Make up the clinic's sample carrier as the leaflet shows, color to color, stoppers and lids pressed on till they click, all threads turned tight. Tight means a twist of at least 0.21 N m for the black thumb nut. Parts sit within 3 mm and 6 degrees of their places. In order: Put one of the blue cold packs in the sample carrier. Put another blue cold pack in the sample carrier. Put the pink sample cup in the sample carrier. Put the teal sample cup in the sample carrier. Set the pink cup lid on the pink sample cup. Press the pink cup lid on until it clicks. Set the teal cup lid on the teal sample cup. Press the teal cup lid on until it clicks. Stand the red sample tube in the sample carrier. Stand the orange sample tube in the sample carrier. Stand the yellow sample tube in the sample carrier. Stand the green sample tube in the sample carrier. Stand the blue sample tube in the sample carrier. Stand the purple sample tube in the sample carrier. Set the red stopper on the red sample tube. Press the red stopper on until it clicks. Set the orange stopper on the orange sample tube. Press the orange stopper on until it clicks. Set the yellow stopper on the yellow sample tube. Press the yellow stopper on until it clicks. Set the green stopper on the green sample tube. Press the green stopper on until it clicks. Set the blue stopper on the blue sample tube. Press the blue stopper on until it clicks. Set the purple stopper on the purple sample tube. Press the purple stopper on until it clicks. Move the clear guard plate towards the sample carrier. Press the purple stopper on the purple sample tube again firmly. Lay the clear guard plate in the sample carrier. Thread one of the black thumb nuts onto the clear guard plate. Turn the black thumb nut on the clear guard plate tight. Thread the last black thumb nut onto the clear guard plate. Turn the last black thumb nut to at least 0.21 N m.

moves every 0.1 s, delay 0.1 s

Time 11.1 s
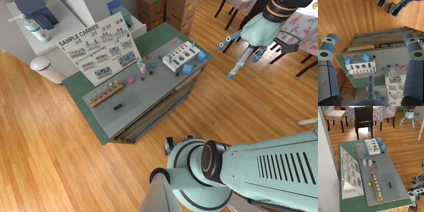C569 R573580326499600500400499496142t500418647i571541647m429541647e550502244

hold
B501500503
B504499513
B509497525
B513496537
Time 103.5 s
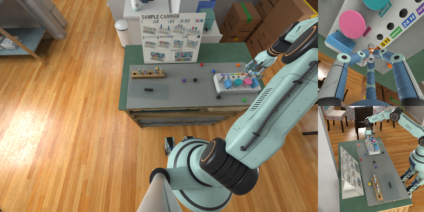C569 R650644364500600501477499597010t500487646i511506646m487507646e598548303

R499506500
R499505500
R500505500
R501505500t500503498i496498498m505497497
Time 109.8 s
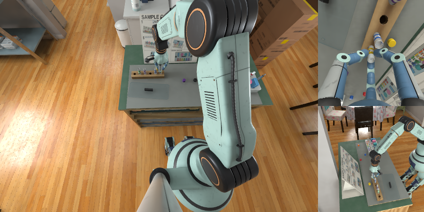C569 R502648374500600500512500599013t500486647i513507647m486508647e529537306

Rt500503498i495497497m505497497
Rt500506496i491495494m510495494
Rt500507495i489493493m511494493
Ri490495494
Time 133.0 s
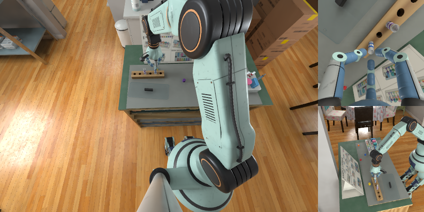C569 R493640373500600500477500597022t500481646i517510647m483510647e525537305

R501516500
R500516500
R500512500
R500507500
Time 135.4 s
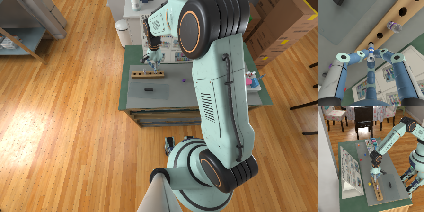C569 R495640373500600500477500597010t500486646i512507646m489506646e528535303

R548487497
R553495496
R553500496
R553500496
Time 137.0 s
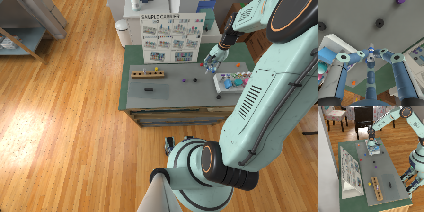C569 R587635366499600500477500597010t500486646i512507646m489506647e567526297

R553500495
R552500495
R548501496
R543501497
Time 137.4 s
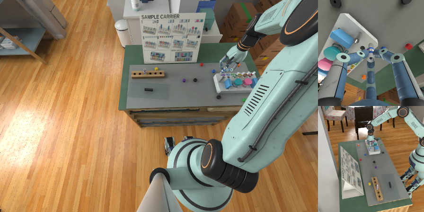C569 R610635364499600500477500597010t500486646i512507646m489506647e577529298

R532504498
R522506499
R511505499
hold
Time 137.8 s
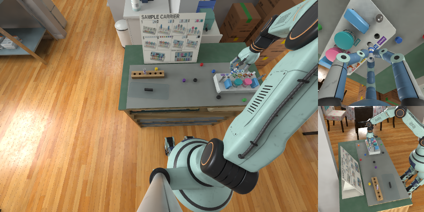C569 R623637363500600500477500597010t500486646i512507646m489506647e583533299

hold
hold
hold
R500502501
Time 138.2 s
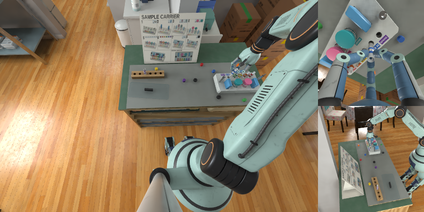C569 R623637363500600500477500597010t500486646i512507646m489506647e583533299

R500503501
R500504501
R500505500
R500506500
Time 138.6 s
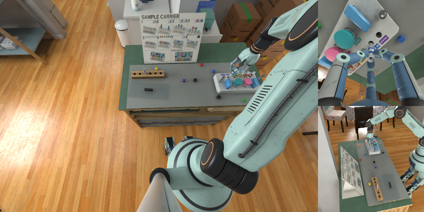C569 R623639364500600500477500597010t500486646i512507646m489506647e583534300

R500506500
R500505500
R500505500m509495495
R500506500
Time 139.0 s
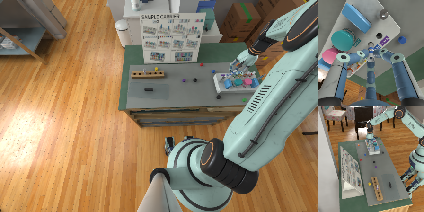C569 R623641363500600500477500597010t500486646i512507646m489506647e583535300

R500506500
R500506500
R500505500
R500505500
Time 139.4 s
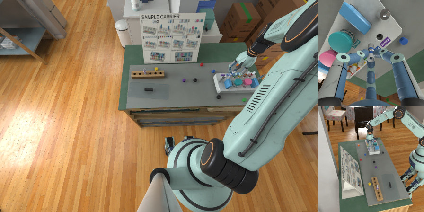C569 R623644363500600500477500597010t500486646i512507646m489506646e584536301

R500506500
R500506500
R500505500t500506497i494495496m507496496
R500503500t500502499i498498499m502499499
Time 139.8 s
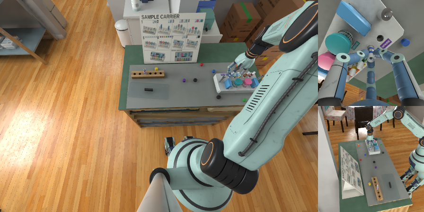C569 R623646364500600500477500597010t500486646i512507646m489506646e584537302

R500502500t500499500i501501500m499501500
Rt500497500i503502500m497502500
R500500500t500496500i504502500m496502500
Rt500496500i503502500
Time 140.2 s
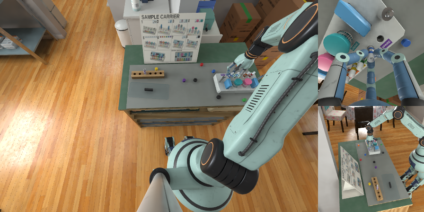C569 R623647364500600500477500597015t500484646i514508646m487507647e584537302

Rt500498500m496502500
Ri501501500
hold
R500499500
R500495500
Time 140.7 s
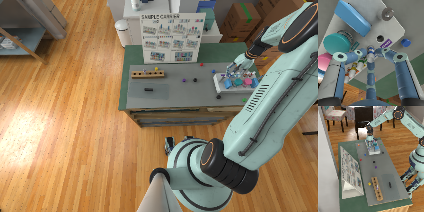C569 R623647364500600500477500597022t500481646i516509646m483509647e584537302

R500491500
R500486500
R497482500
R481480501499498500500
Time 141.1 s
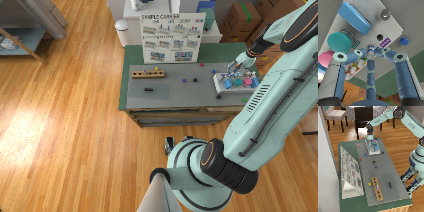C569 R623642364500600500477500597022t500481646i516510646m483510647e583534300

R464481503499495500500
R454487503500494500500
R449495503500494500500
R448499503500494501500
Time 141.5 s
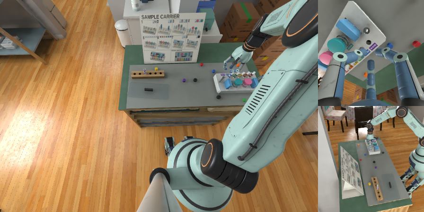C569 R607635365501600500470500596022t500481646i516510646m483510647e573528297

R448500503500494501500
R448500503500494500500
R448500504500494500500
R448500504500494501500
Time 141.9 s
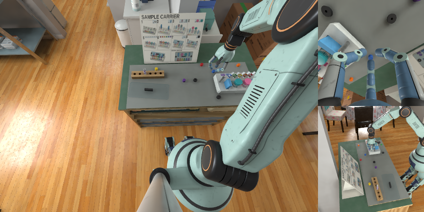C569 R583635366501600500462500592022t500481646i516510646m483510647e563524296

R448500503500494501500
R449500503500494501500
R448500503500494501500
R448500503500494501500
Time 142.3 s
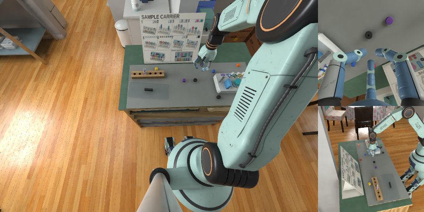C569 R560635367500600500453500588022t500481646i516510646m483510647e554523296

R449500504500494501500
R448500504500494500500
R447500503500494500500
R447500503500494501500
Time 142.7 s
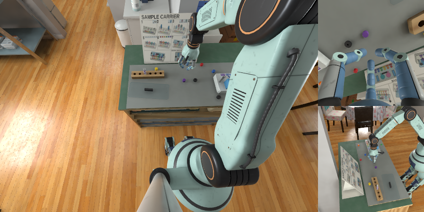C569 R537635369501600500445500584022t500481646i516510646m483510647e544525297

R448500504500494501500
R449501503500494501500
R448500503500494501500
R448500503500494500500
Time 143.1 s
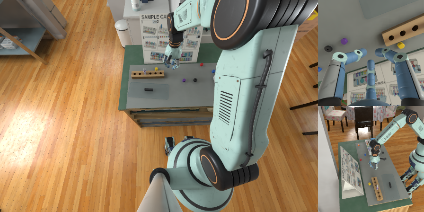C569 R514635370500600500438500578022t500481646i516510646m483510647e535529300

R448500503500494500500
R449501503500494501500
R449501504500494501500
R453502503500494501500
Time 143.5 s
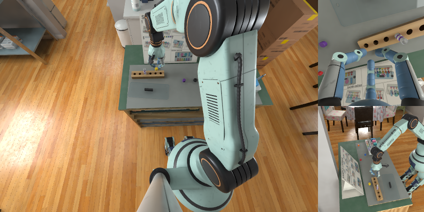C569 R491635372500600500431501572022t500481646i516510646m483510647e524536303

R459505502501495501500
R470509502501496501500
R482510502500497500500
R491507501
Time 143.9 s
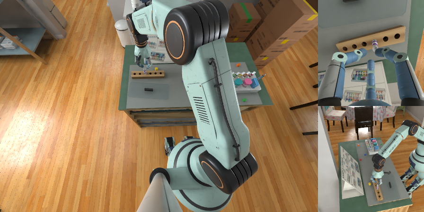C569 R475638373500600500426500567022t500481646i516510646m483510647e516543305

hold
hold
hold
R501507500
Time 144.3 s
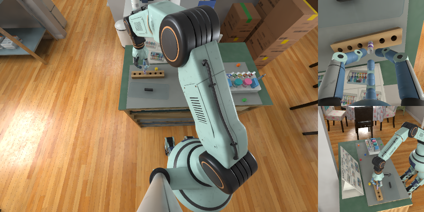C569 R474639373500600500425500567022t500481646i516510646m483510647e516543305

R501514500501500501500
R501517500
R501515500
R500512500
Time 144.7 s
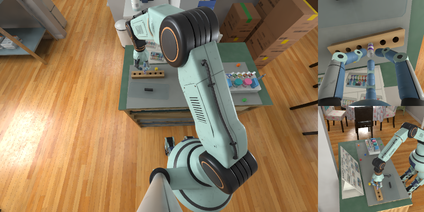C569 R474645373499600501425499567022t500481646i516510646m483510647e515545306

R500508500
hold
hold
Rt500505500i496498500m504498500
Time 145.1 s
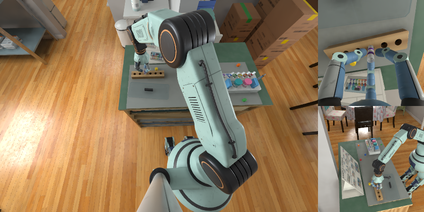C569 R474648373500600501425499567022t500481646i516510646m483510647e515546307

R500500500
Rt500505500i496498500m504498500
Rt500505500i496497500m505498500
Rt500505500i496497500m505497500
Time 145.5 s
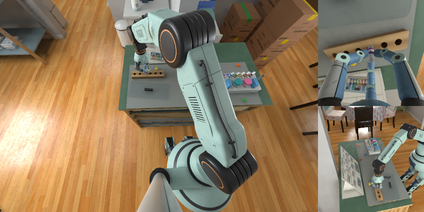C569 R474648373499600501426499567013t500486647i513508647m487508647e515546307

Rt500501500i500499500m501499500
Rt500503498i495497497m505496497
Rt500506496i491495494m509494494
Rt500508496i490495494m510494494
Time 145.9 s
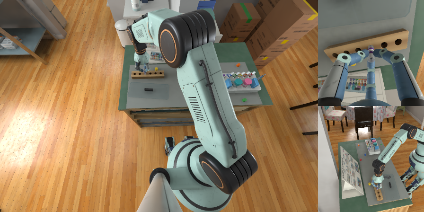C569 R474648373499600501426499567011t500487647i512506646m488507647e515546307

Rt500508496
hold
hold
R500495500
R500488500
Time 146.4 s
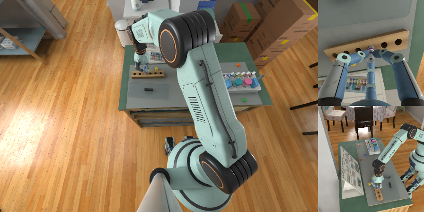C569 R474647373500600501426499567010t500487646i511506646m488507647e515545306

R500482500
R503480500
R519479499
R537481497
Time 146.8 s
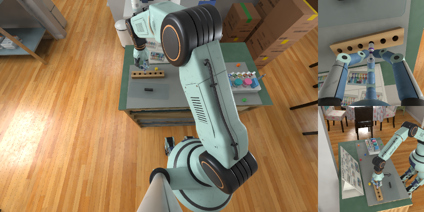C569 R478639373499600501425499567010t500487646i511506646m488507647e519540304

R548488496499500500500
R551495497
R552499497
R552500496
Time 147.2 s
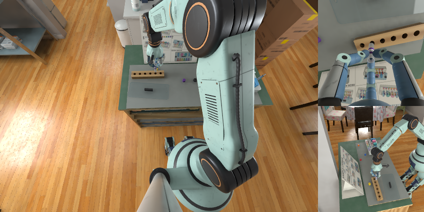C569 R499635371499600500425499567010t500487646i511506646m488507647e530531301

R553500496
R552499496
R553500496i492496496m509493494
R553500496
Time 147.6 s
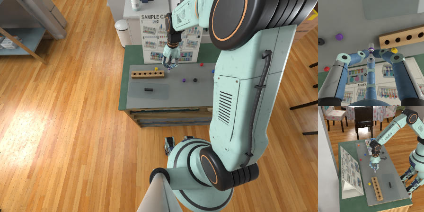C569 R523635369499600500425499567010t500487646i511506646m488507647e540526298

R553500497
R553500496
R552500497
R551500497
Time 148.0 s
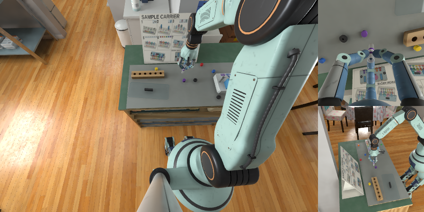C569 R546635368499600501425499567010t500487646i511506646m488507646e550523296

R552500496
R552500496
R553500496
R552500496
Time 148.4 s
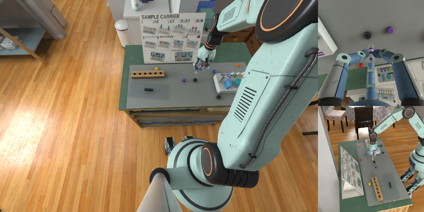C569 R570635366499600501425499567010t500487646i511506646m488507646e559523296

R552500496
R553500497
R553500497
R551500496
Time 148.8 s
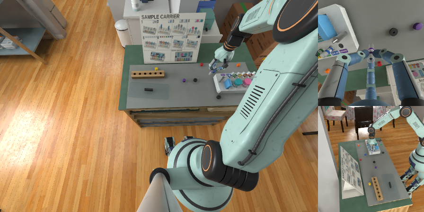C569 R593635365499600501425499567010t500487646i511506646m488507646e568525296

R548501496
R541501498
R531504498
R521506498
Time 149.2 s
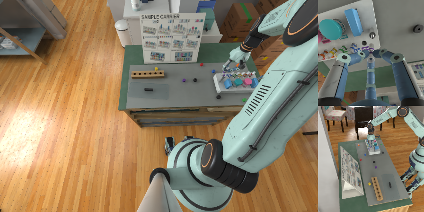C569 R611636363499600501425499567010t500487646i511506646m488507646e577529297

R510505499
hold
R500500500
Rm509495495
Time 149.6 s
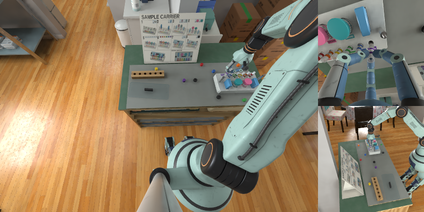C569 R614637363500600501425499567010t500487646i511506646m488507646e578530298

hold
R500502500
R500503500499500499500
R500505499
R500506499
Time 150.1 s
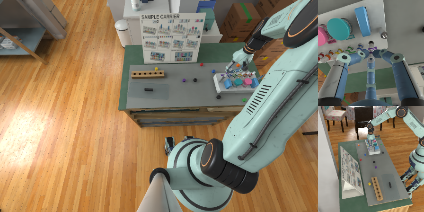C569 R614638363500600500425500567010t500487646i511506646m488507646e578530298

R500506500
R500505500
R500505500
R500506500
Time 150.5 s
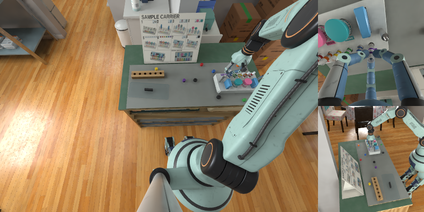C569 R614641363500600500425500567010t500487646i511506646m488507646e579531299

R500506500
R500505500
R500505500
R500506500
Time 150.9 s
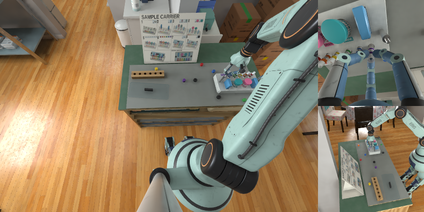C569 R614643363500600500425500567010t500487646i511506646m488507646e579532300

R500506500
R500506500
R500506500
R500505500t500506497i494497497m507495496
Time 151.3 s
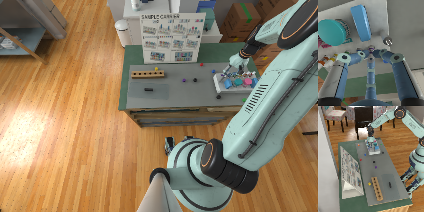C569 R614646363500600500425500567010t500487646i511506646m488507646e579534301

R500503500t500502499i498499499m502498499
Rt500499500i501501500m499501500
Rt500497500i503502500m497502500
Rt500495500i504502500m496502500
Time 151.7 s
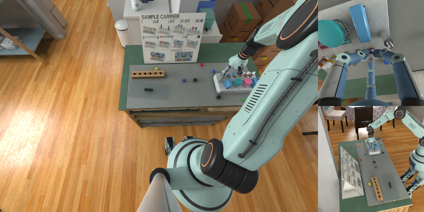C569 R614647363500600500425500567014t500486646i513507646m486508647e580534301

hold
Rt500497500m498501500
Rt500498500
Ri501501500
R500499500
R500495500
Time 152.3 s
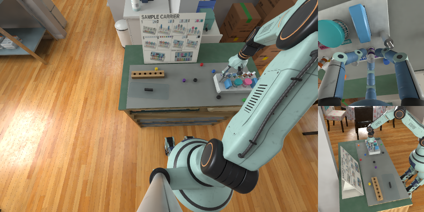C569 R614647363500600500425500567022t500481646i516509646m483510646e580534301

R500490500
R500485500
R498482502t500497500i503501500m498501500
R489478513500504500500
